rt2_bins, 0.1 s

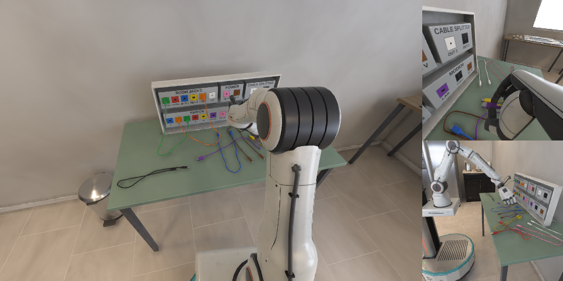R 731 -123 103, 48 8 -87, 15 -99 -1, 0, tips 24 51 154, 26 81 157, 9 64 88, -15 61 79, -32 60 72. Base. Camera 24 148 731, 71 -7 -70, -10 -100 0

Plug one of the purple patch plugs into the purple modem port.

0 144 130 126 128 128 128 255 128 128 128 128 128 128 128 128 128 128 128 128 128 128 128 128 128 128
